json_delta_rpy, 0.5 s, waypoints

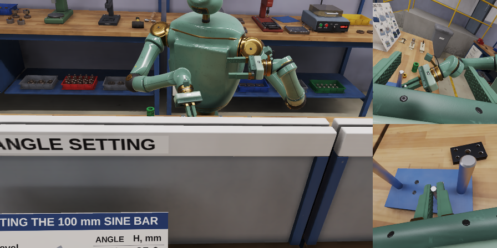R 510 113 92, 61 52 -60, 66 -76 1, 9. L 423 225 315, 33 -94 -7, -93 -33 13, 110. Base. Camera 1622 505 806, -79 -30 -53, -38 93 4

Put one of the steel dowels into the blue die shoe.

{"right": {"position": {"x": 12.0, "y": 8.1, "z": -16.4}, "rotation": {"roll": 0.0, "pitch": -0.5, "yaw": 0.1}, "grip": 0.00}, "left": {"position": {"x": -0.3, "y": -0.4, "z": 0.1}, "rotation": {"roll": 0.0, "pitch": -0.1, "yaw": 0.0}}}
